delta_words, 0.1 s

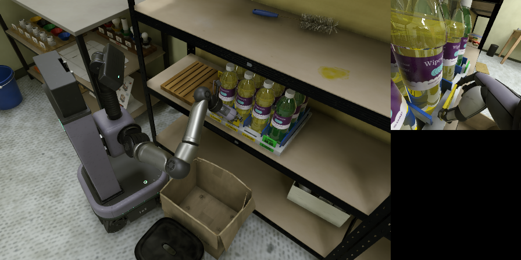R 165 846 855, 33 82 47, 77 6 -64, 39, tips 13 4 104, 13 74 105, 5 37 54, -8 35 49. Base. Camera 1521, 0 74 67, 100 0 0

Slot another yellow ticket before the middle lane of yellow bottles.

R down 3 tipaway 0 close 15t500508500i501493500r500500500 B500500500
